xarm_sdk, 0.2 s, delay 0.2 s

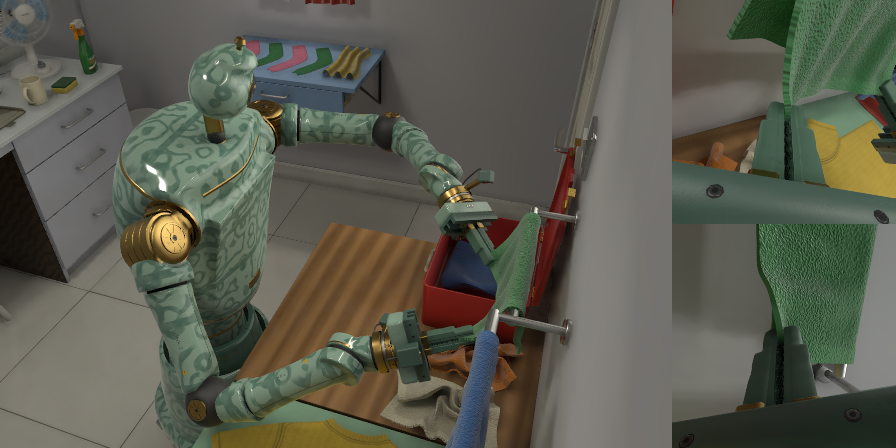R 700 -257 271, 91 31 27, -37 34 87, 3. L 707 -53 270, 62 -72 -31, -65 -69 31, 3. Base. Camera 752 -948 1026, -29 74 -61, 94 34 -4
right.set_servo_cartesian([700.2, -257.3, 271.3, 72.8, 25.1, 101.4])
right.set_gripper_position(24)
left.set_servo_cartesian([707.3, -53.4, 270.5, 134.8, -64.0, -0.9])
left.set_gripper_position(22)
base.move(0.0, 0.0, 0.0)

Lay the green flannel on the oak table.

right.set_servo_cartesian([675.0, -256.1, 279.1, 89.5, 21.0, 108.6])
right.set_gripper_position(21)
left.set_servo_cartesian([681.0, -52.5, 277.0, 135.1, -48.5, -1.1])
left.set_gripper_position(16)
